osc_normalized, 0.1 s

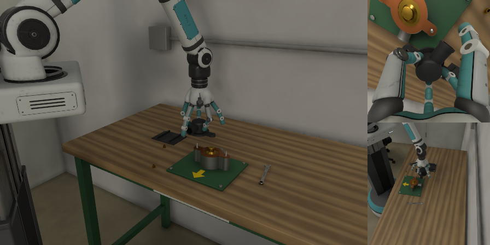R 562 148 119, 0 1 -100, -25 97 1, 50, tips 0 -32 146, 90 -29 145, 20 27 146, -20 27 146, -90 -29 145. Base. Camera 159 -820 546, 31 88 -37, 94 -34 -1

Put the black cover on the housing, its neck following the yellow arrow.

[0.003, -0.144, 0.021, 0.002, 0.001, 0.010, 0.55, 0.000, 0.000, 0.000, 0.000, 0.000, 0.000, 0.000, 0.000, 0.000, 0.000, 0.000, 0.000, 0.000, 0.000, 0.000, 0.000, 0.000, 0.000]
